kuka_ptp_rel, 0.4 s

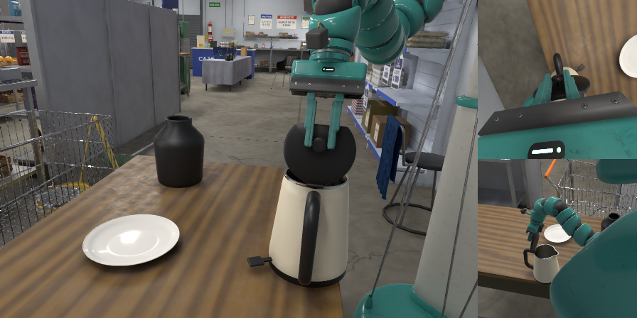R joints 21 20 -28 14 -21 -35 -22, 766 34 283, 26 22 -94, 65 -76 0, 24. Torso joints 771. Camera 1170 388 431, -54 -77 -33, -82 57 3

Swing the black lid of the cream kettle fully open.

PTP_REL {A1 0.06, A2 -0.04, A3 0.06, A4 0.04, A5 0.33, A6 0.00, A7 -0.03}
GRIP(63.7)
